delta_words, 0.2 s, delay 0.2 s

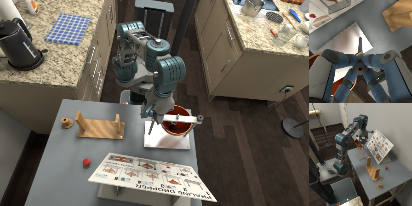R 88 590 305, 0 100 0, -17 0 99, 20, tips 0 -19 157, 18 0 157, 0 20 157, -21 0 157. Base. Camera 846, 12 85 51, 99 -14 0

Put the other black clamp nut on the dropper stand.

R left 1 down 6 cw 1 close 15t500507497i485499492m500486493r514499493 B500500500
